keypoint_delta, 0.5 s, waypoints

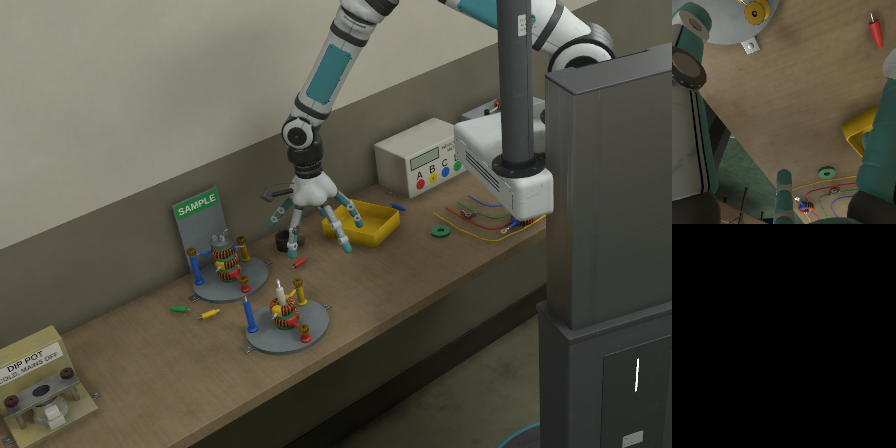R -164 915 1505, 0 100 0, 64 0 77, 158, tips 0 -90 147, 111 -36 131, 53 73 147, -52 73 147, -111 -36 130. Base. Camera 1078, -7 51 86, 99 14 0

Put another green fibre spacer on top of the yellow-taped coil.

R540510530528500511472500489t500517500i501500498m490487500r510486500l498500499 B500500500
